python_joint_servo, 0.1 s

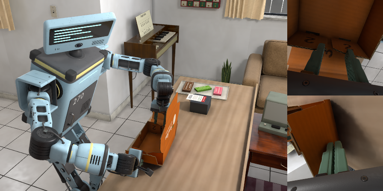R joints 105 53 -101 79 145 -62 -1, 538 -237 75, -4 79 -62, 4 -61 -79, 2. L joints 102 22 -83 85 86 -94 -23, 514 88 81, -10 -1 -100, -99 -7 10, 38. Torso joints 445. Base. Camera 942 -1133 935, -35 81 -47, 92 38 -2
right.servo_j([1.829, 0.930, -1.769, 1.371, 2.528, -1.074, -0.016])
right.gripper.move(0.002)
left.servo_j([1.786, 0.384, -1.452, 1.485, 1.503, -1.646, -0.403])
left.gripper.move(0.038)
torso.move(0.445)
base.move(0.000, 0.000, 0.000)

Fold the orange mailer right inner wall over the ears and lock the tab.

right.servo_j([1.825, 0.911, -1.764, 1.391, 2.515, -1.043, 0.011])
right.gripper.move(0.022)
left.servo_j([1.777, 0.382, -1.458, 1.475, 1.497, -1.638, -0.412])
left.gripper.move(0.039)
